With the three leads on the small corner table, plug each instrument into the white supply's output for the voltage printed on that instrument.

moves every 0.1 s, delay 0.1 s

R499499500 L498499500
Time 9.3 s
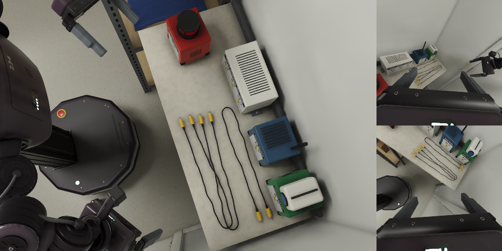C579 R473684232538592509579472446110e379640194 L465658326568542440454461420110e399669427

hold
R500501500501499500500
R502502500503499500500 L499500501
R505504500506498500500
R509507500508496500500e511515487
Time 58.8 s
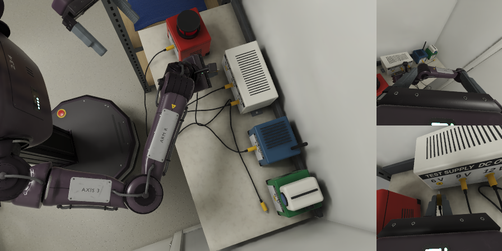C579 R522761345556575535531520407012e470704244 L465658326568542440454461420110e399668427

hold
hold
hold
R500500498
hold
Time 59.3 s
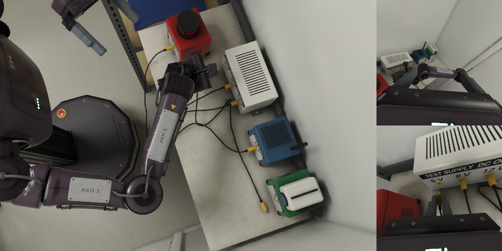C579 R522761344556575535531520407012e470704244 L465658326568542440454461420110e399668427

hold
hold
R505499500498500503500
R509499501498499506500
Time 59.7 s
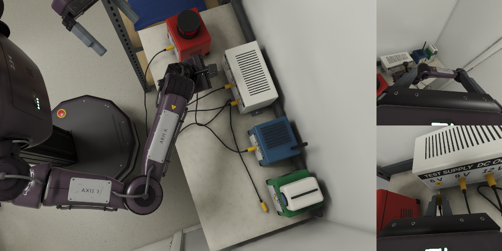C579 R523761344556575535531520407012e470704244 L465658326568542440454461420110e399668427

R509498502498499505500
R508499502499499503500
R508498502
R509498502500501500500
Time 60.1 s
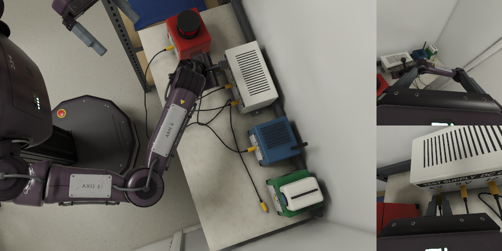C579 R527761345550580534531520407012e471702249 L465658327568542440454461420110e399668427

R511498502500501499500
R515498502501501498500
R513497502501502498500
hold
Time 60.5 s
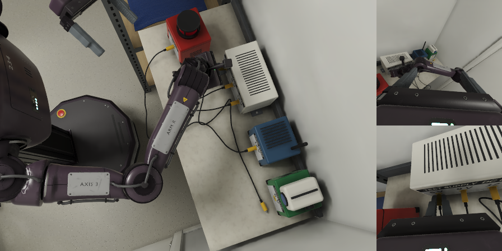C579 R530761346550580533531519407012e471701251 L464658326568541440454461420110e399668427

R508498500
hold
R507498500
R503499499501501498500
R498500498501500499500
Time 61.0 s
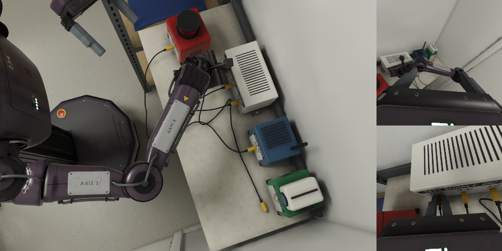C579 R530761346550580533530519407012e471701252 L465658326568542440454461420110e399669427

R497500498
R497500498500500500500
hold
hold
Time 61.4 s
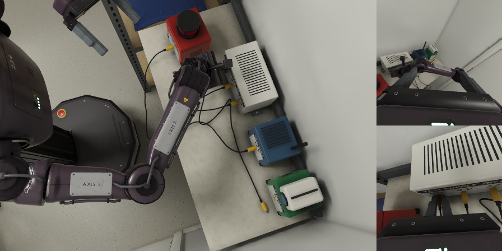C579 R530761346551579534531520407012e471702250 L466658327568542440454461421110e399668427

hold
hold
R499499499500500500500
hold
hold
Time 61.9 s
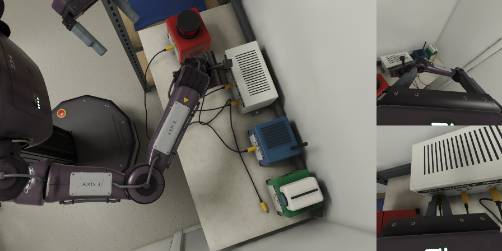C579 R530761346551579534531520407012e471702250 L465658327568542440454461420110e399668427

hold
R499499499
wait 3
R499499499500500500510
R499499499500500500508
hold
hold
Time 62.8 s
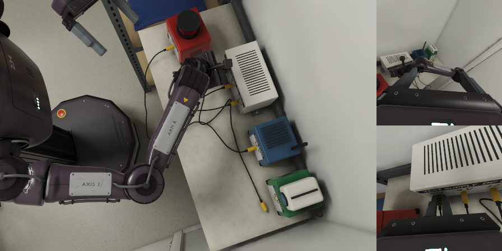C579 R530761346551579534531520407012e471702250 L465658326568542440454461420110e399668427

R498497498500500500512
R491489494
R487481487499502500500
R492481473498506500500
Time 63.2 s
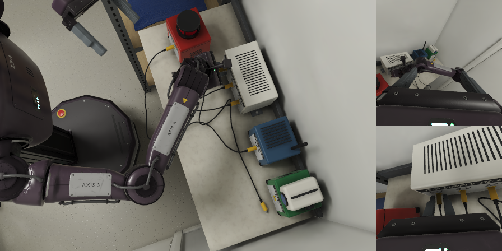C579 R529759345551579533531520407020e471701249 L465658327568542440454461421110e399668427

R499485459497510500500
R507491450497512499500
R513497446497512499500
R515499444497512499500
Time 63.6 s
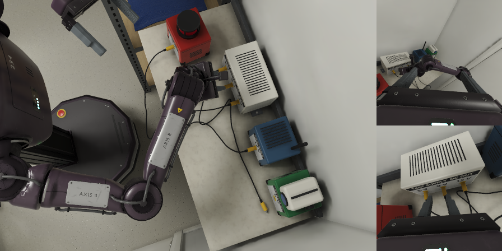C579 R528752329555580524518516403034e471699240 L465658326568542440454461421110e399668427

R515500444497512499500
R515501445497512499500
R514501446497512499500
R514500447497512499500
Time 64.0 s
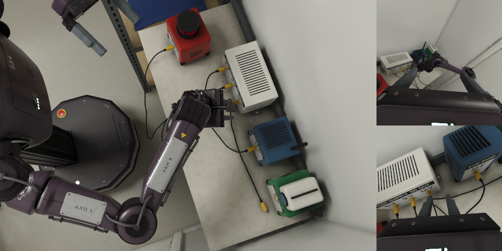C579 R535753305560580510500512401034e468698228 L465658326568542440454461420110e399668427

R515500446496512499500
R515501446496511499500
R514501447497511499500
R514501447497511499500
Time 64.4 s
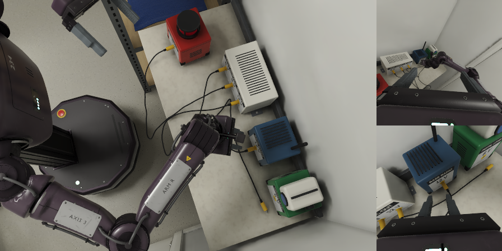C579 R542753281561579495483507402034e464697218 L465658326568542440454461420110e399668427

R514501446497512499500
R514502446497512498500
R514502448497511498500e494496490
R513503449497511499500e497494495
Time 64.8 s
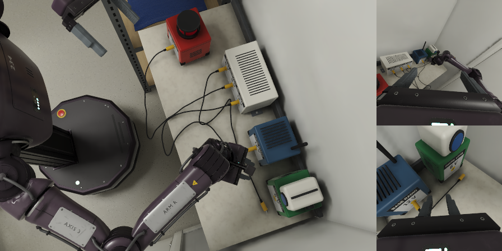C579 R549754257560577481466503406034e460696211 L465658326568542440454461420110e399668427

R512504455497511499500e499498497
R507509469498508499500
R503512484499505499500
R500507495
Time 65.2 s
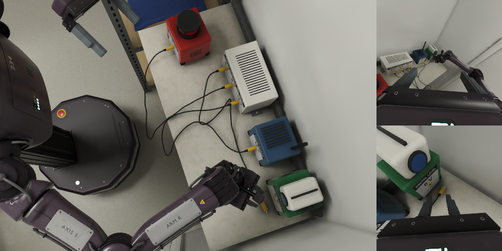C579 R555757238557576469452500412034e458695209 L465658326568542440454461420110e399668427

hold
hold
hold
hold
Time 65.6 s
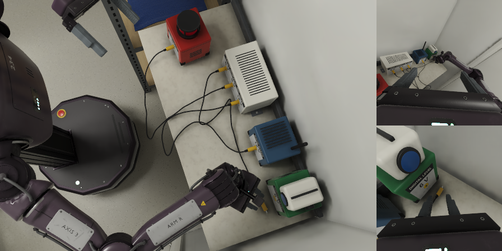C579 R555759236557575467450500413034e458695209 L465658326568542440454461420110e399668427

R499499500
R498499501
hold
R498498501
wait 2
R500499500
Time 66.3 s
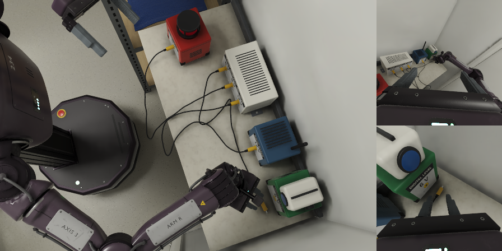C579 R555759236557575467450500413034e458696209 L465658326568542440454461420110e399668427

R507503496
R513507492
R515509491
R514510491
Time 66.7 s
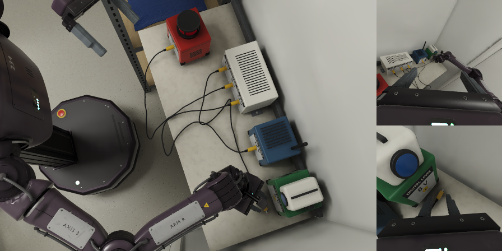C579 R559762234557575467450500413034e459696210 L465658326568542440454461420110e399668427

R509510494499500499500
R504510497
R501511499500500500500
R499511500
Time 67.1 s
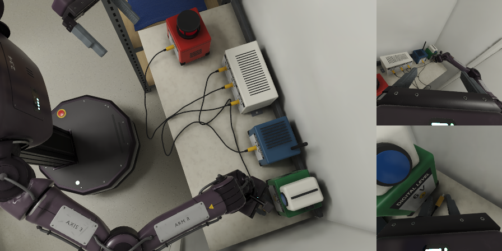C579 R563767231557575467450500413034e460698212 L465658326568542440454461420110e399668427

R498506501
hold
hold
R499499500500500500466
hold
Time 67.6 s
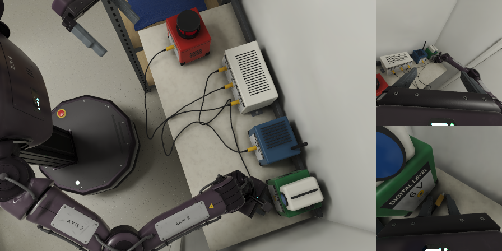C579 R563770231557575467450500413034e460699213 L465658326568542440454461420110e399668427

hold
hold
hold
hold
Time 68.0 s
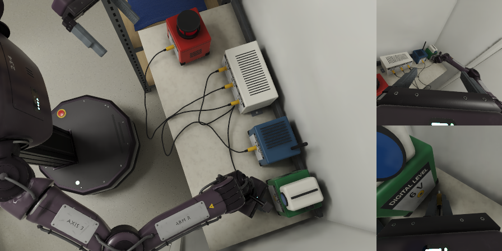C579 R563770231557575467450500413012e461699213 L465658326568542440454461420110e399668427

hold
hold
hold
hold
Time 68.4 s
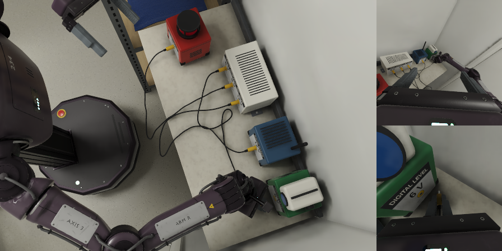C579 R563770231557575467450500413012e461699213 L465658326568542440454461420110e399668427

hold
R498492501500496500500
R497486501500491500500
R497484502500487499500
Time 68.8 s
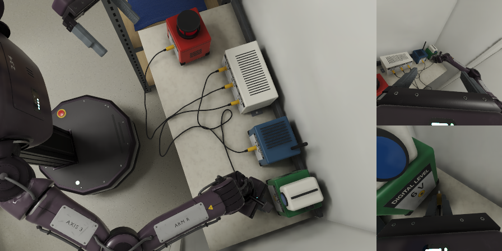C579 R563768232558575469454500411012e460698212 L465658326568542440454461420110e399668427

R496486502500484499500
R495488503500482500500
R495490504500481500500
R496493504500481500500
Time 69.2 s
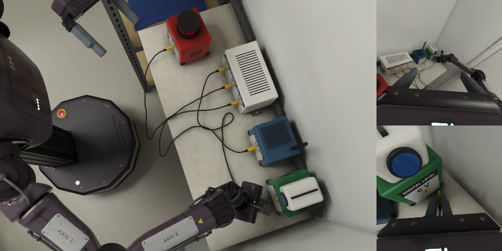C579 R561763232564575485477499403012e454694204 L465658326568542440454461420110e399668427

R496495504501481500500
R496496504501481500500
R495497504500482500500
R495498504500482500500
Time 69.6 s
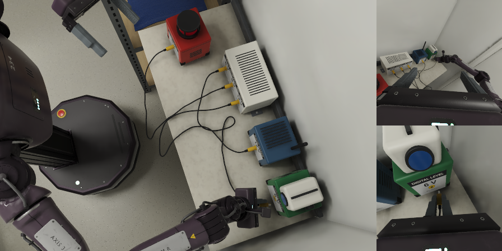C579 R560761234566575504507500400012e449692197 L465658326568542440454461420110e399668427

R496499504500483500500
R497499503500487500500
R497499502500491500500
R498499501500495500500
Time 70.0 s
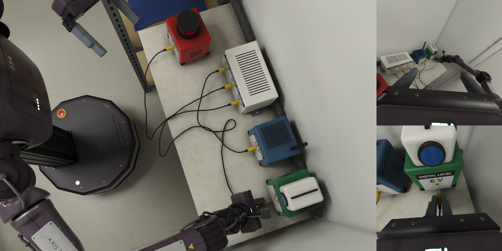C579 R559761235563575519529500404012e446691195 L465658326568542440454461420110e399668427

hold
hold
hold
R504499503499500502500
R509498505499500504500
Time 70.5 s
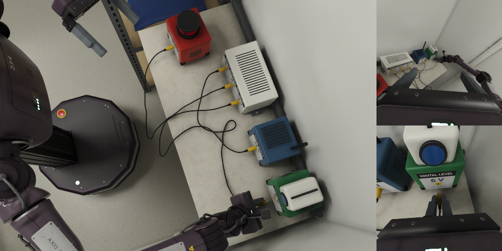C579 R559761235562575521532500405012e446691195 L465658326568542440454461420110e399669427

R509498505499500504500
R508498504
R507498504
R508497504500501499500
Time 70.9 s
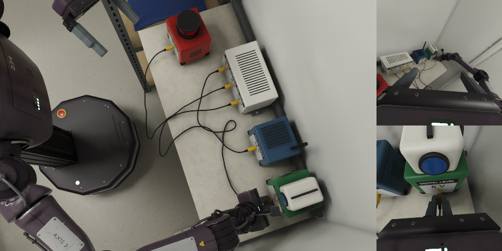C579 R563761237558579520532500405012e452692200 L465658326568542440454461420110e399668427

R512497506500500498500
R514496507501500497500
R513496506
hold
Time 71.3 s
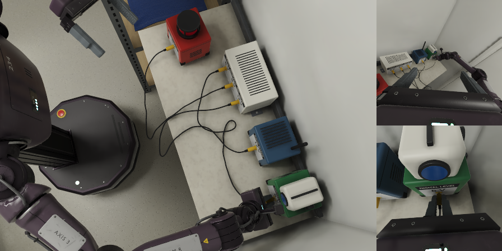C579 R566761238558579520531500405012e455692204 L464658326568542440454461420110e399669427

hold
hold
R502497502500500498500
R497498500500500499500
R496498500
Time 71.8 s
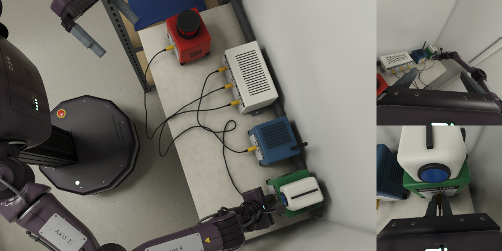C579 R566761238558579519532500405012e455692204 L465658326568542440454461420110e399669427

hold
hold
R497498501500500500500
hold
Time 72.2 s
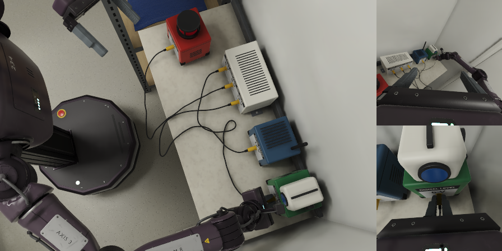C579 R566761238559579519531500405012e454692203 L466658326568542440454461420110e399668427

hold
R498498501
hold
hold
hold
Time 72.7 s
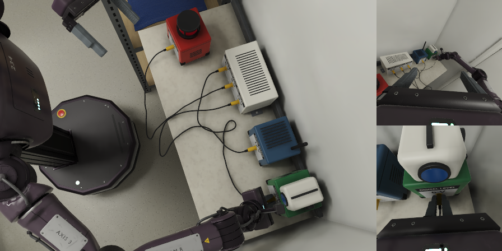C579 R566761238559579519531500405012e454692203 L465658326568542440454461420110e399668427

R497498500500500500510
R497498500500500500508
hold
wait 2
R498498500
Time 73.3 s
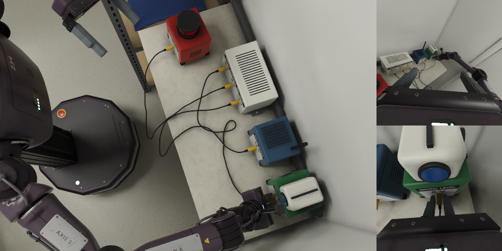C579 R566761238559579519531500405020e454692203 L465658326568542440454461420110e399668427

R496495499
R490487498
R483476498
R479464500
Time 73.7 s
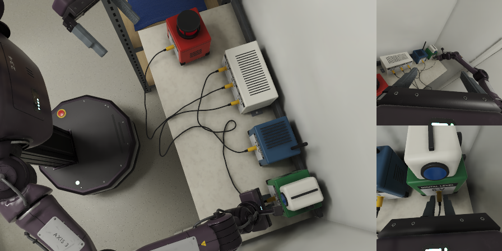C579 R563757237559579519531500405020e452691201 L465658326568542440454461420110e399668427

R477457504500500500540
R476455508
R473459511
R470464514
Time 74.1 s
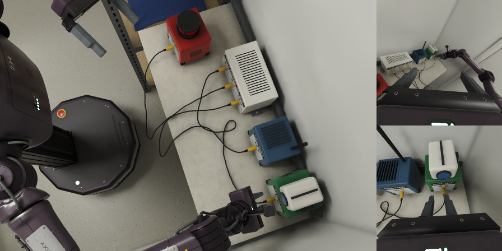C579 R553739239559578519531500405033e445686194 L465658326568542440454461420110e399669427

R470471515
R476479513
R484487510
R492494505
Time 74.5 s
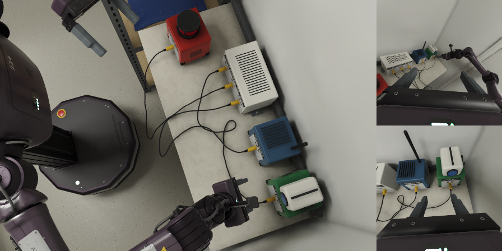C579 R542728245559578519531500405060e440683190 L465658326568542440454461420110e399669427

hold
hold
hold
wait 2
R499498502
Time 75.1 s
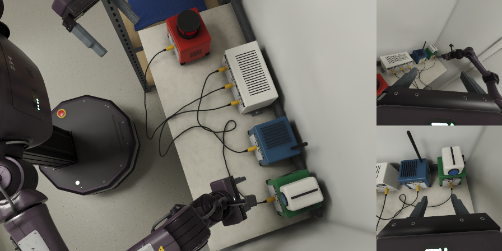C579 R541727245559579519531500405060e440683190 L465658326568542440454461420110e399668427

hold
hold
R498499501
hold
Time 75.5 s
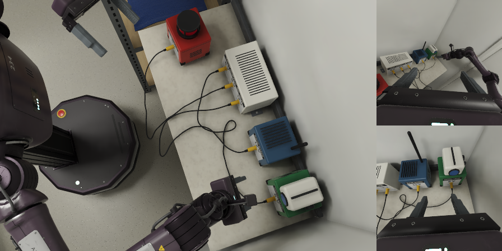C579 R541727245559579519531500405060e440683190 L465658326568542440454461420110e399668427

hold
hold
hold
hold
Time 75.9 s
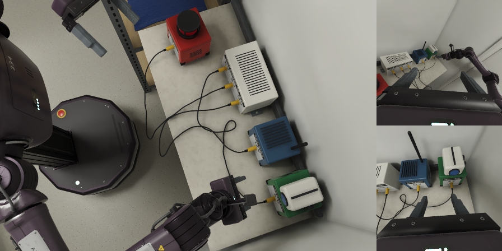C579 R541727246559579519531500405060e440683190 L465658326568542440454461420110e399668427

hold
hold
hold
hold
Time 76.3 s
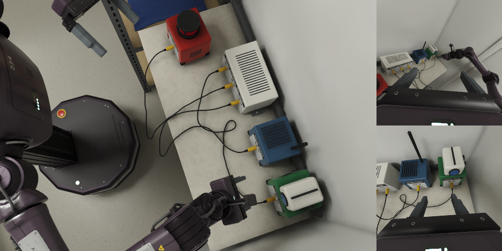C579 R541727246559579519531500405060e440683190 L465658326568542440454461420110e399668427

done
